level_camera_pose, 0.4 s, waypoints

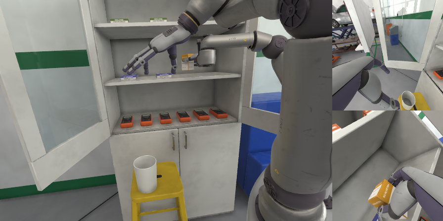R 141 -21 1011, -65 7 75, 76 0 65, 49, tips 17 15 137, 25 81 138, 6 81 138, -15 81 134. L -20 19 545, -14 89 44, 95 -1 32, 106, tips 17 -4 137, 27 -98 138, 6 -170 111, -22 -160 106. Camera 1264, -2 28 96, 100 5 0
R535495503435507575576500565049t500500500i500500500m500500500r500500500 L495505386486589544595499532106t500500500i500500500m500500500r500500500

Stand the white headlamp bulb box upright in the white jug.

R528497480429507570570499571035t501514498i499492499m500497499r500498500 L480512386489594532595500532105t500499500
